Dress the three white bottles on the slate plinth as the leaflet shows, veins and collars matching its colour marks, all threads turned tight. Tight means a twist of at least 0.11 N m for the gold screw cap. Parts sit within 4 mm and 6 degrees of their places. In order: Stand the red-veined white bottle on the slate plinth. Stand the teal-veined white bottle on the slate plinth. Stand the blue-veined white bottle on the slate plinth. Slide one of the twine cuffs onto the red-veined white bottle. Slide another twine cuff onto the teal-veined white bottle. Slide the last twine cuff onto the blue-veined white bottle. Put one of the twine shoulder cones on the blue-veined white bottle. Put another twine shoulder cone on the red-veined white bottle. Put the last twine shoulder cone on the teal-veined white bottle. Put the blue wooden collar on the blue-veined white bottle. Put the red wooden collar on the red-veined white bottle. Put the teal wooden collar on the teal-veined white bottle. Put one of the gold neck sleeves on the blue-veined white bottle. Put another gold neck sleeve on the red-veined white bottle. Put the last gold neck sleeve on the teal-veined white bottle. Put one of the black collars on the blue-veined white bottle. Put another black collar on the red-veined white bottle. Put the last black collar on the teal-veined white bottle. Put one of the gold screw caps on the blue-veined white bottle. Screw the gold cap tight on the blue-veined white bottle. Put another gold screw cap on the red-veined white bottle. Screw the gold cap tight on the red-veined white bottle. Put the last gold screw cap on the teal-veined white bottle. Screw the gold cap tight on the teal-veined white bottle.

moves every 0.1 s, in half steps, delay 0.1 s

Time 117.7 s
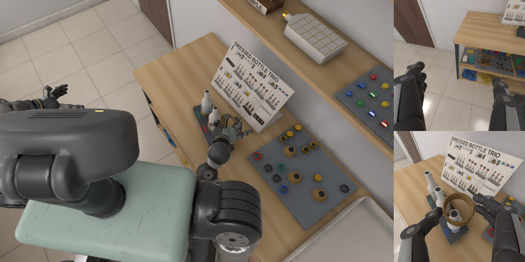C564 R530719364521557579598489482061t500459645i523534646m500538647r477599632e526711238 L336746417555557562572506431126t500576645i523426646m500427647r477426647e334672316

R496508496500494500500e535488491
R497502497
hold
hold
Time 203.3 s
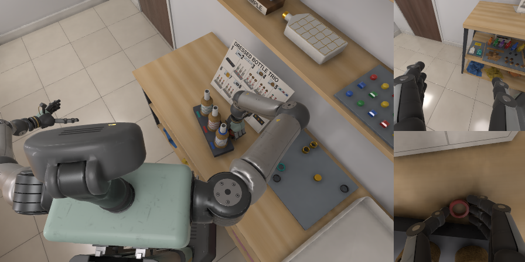C564 R542783386500600499556499417037t500472645i523522646m500526647r477525646e573662339 L319766408548557567578506438126t500576645i523426646m500427647r477426647e328692307

Rt500507499m500494499r500498500
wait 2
R502482496i500498500m500492499
R502452496
R501418499
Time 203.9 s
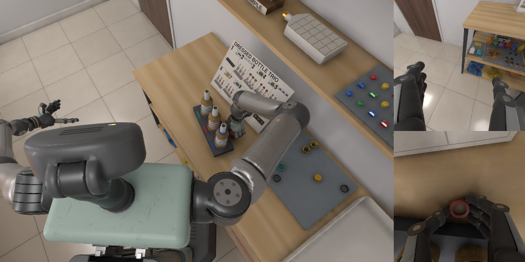C564 R542782386500600499557499417037t500473645i523521646m500527647r477523646e574661339 L319766408548557567578506438126t500576645i523426646m500427647r477426647e328692307

R500392497
R500378497m500492498r500499500
R499374499499500501500t500505499e517436483
R496374501t500504499i500501500e509436486
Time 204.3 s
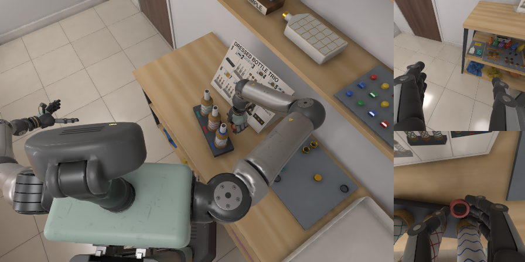C564 R543760386501600500557500418037t500473645i523520646m500528647r477522646e580650334 L319766408548557567578506438126t500576645i523426646m500427647r477426647e328692307

R491372502r500501500e505434488
R484372503t500503499m500493498e498436491
R476374503499500501500e486430499
R463378506t500504499m500491498e471418507
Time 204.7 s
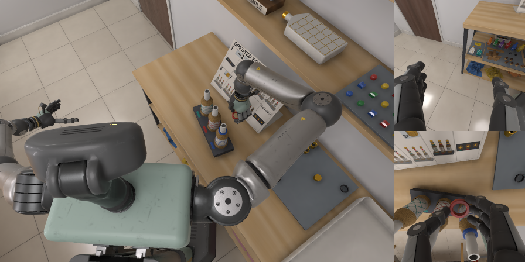C564 R541733386500600500556500417037t500473645i523520646m500527647r477522646e582635330 L320766408548557567578506438126t500576645i523426646m500427647r477426647e328692307

R450382510t500507499i500499500r500499500e457408512
R441410509t500508498m500491498e445420520
R428434513r500498500e442442528
R430476512t500506499m500492499r500499500e448476535
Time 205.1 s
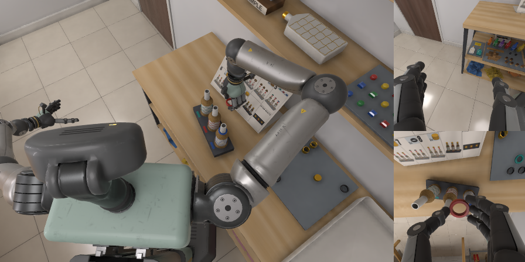C564 R530709388500600500556500417036t500473645i523520646m500527647r477522646e575617331 L320766408548557567578506438126t500576645i523426646m500427647r477426647e328692307

R440510511
R463532506t500504499i500501500m500493499r500501500
R484538501t500503499
R497528497t500502499i500502500m500493498r500502500
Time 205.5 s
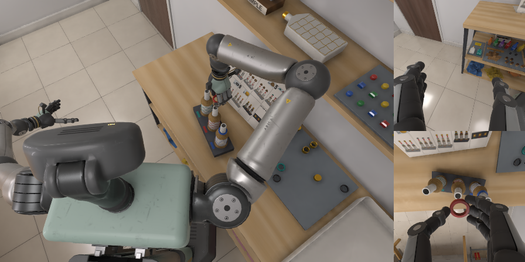C564 R517709391501600499556499417037t500473645i523520646m500527648r477521646e566615338 L319766408548557567578506438126t500576645i523426646m500427647r477426647e328692307

hold
Rm500492498
Rt500506499i500499500m500492498r500499500
Rt500508498i500498500m500491498r500498500
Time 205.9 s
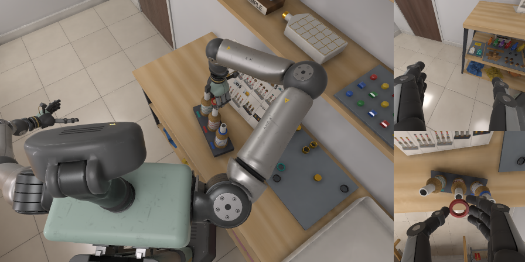C564 R517712391500600499556499417037t500472645i523521646m500526647r477523646e566617339 L320766408548557567578506438126t500576645i523426646m500427647r477426647e328692307

hold
hold
R506500497m500492499
Rt500506499m500493498
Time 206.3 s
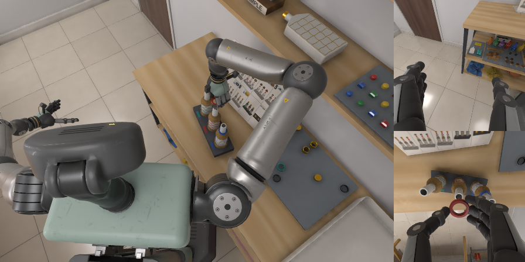C564 R517712391500600499556499417036t500473645i523520646m500526647r477521646e566617339 L319766408548557567578506438126t500576645i523426646m500427647r477426647e328692307

R504498496t500505499i500501500r500501500
Rt500504499
hold
R500506497m500492498
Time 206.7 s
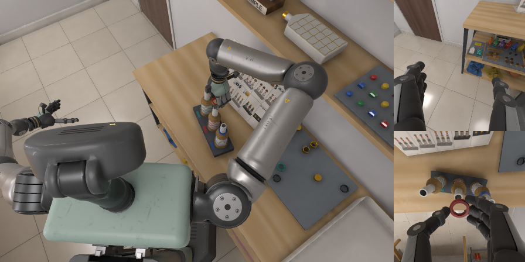C564 R517712390500600499556499417037t500473645i523520646m500527647r477522646e566617339 L319766408548557567578506438126t500576645i523426646m500427647r477426647e328692307

R501524499t500505499m500491498
R500540500497500500500t500506499i500499500
R500546500496500498500r500499500
R501542501
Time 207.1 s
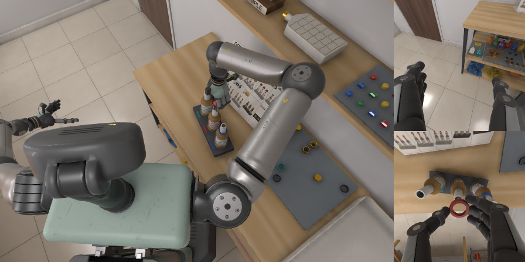C564 R517717391500600498556498417037t500473645i523520646m500527647r477522646e565620341 L319766408548557567578506438126t500576645i523426646m500427647r477426647e328692307

R501536499m500492498
R502528496t500505499r500501500
R503526497t500504499i500501500m500493499
R503528497
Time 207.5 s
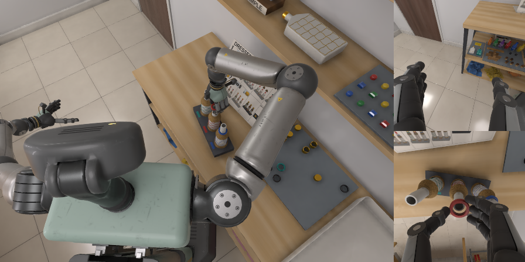C564 R517726391501600497556497417037t500473645i523519646m500527647r477521646e564624343 L319766408548557567578506438126t500576645i523426646m500427647r477426647e328692307

R503538497t500503499
R501544499i500501500e488518513
R500548497t500504499m500492498e486522515
R502544496t500503500m500495499
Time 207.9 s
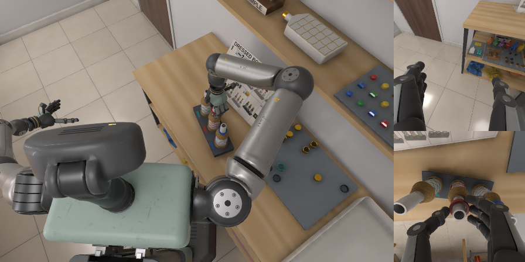C564 R517734391501600497556497417037t500472645i523520646m500527647r477522646e563628345 L319766408548557567578506438126t500576645i523426646m500427647r477426647e328692307

R504528496t500501500m500499500
R503510497t500499500m500501500
Ri500501500m500501500r500501500
Rt500499500m500501500r500502500
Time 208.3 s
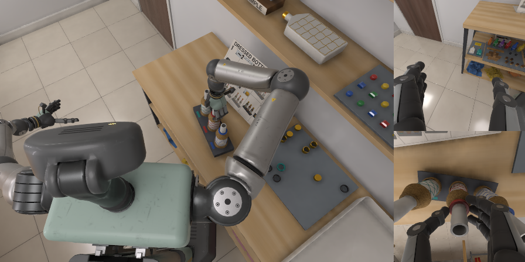C564 R517740391501600497556497418038t500471645i523521646m500527647r477522646e563632346 L319766408548557567578506438126t500576645i523426646m500427647r477426647e328692307

Rt500499500i500502500m500502500
Rt500496500i500504500m500504500r500504500
Rt500494499i500509500m500505499r500507500
Ri500509500m500503499r500507500
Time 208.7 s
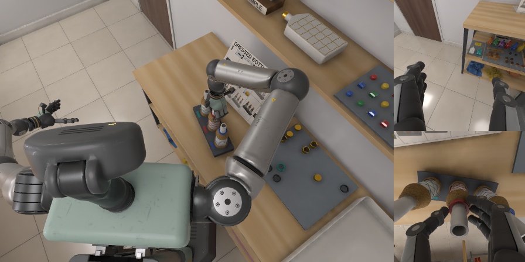C564 R517741391501600497556497417042t500470645i523523646m500529647r477525646e563632346 L319766408548557567578506438126t500576645i523426646m500427647r477426647e328692307

Rt500498499
R501490499
R501466499t500501500
R501438499t500498500i500504500m500503500r500504500
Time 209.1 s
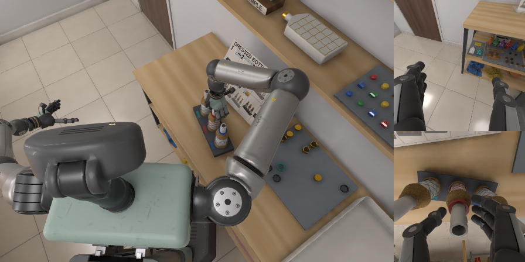C564 R517740391501600497556497417049t500466644i523531646m500532646r477531646e563631346 L319766408548557567578506438126t500576645i523426646m500427647r477426647e328692307

R502418496t500497500i500505500m500504500r500505500
R508416491
R525430477500498500500
R549452459499496501500
